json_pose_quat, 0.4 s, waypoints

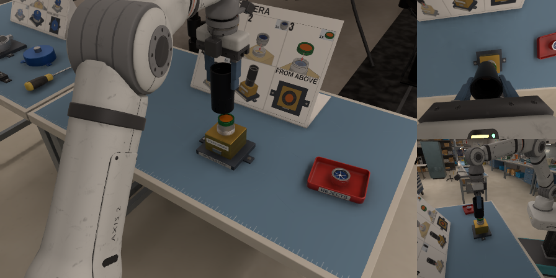R 545 401 1072, -1 1 -100, 38 -92 -1, 58. Camera 155 -208 1499, 38 67 -64, 85 -52 -4
{"arm": {"position": [0.545, 0.401, 1.072], "rotation": [0.004, -0.981, -0.195, 0.003], "gripper": 0.058}}

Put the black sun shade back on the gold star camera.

{"arm": {"position": [0.544, 0.386, 1.059], "rotation": [0.004, -0.980, -0.198, 0.002], "gripper": 0.046}}
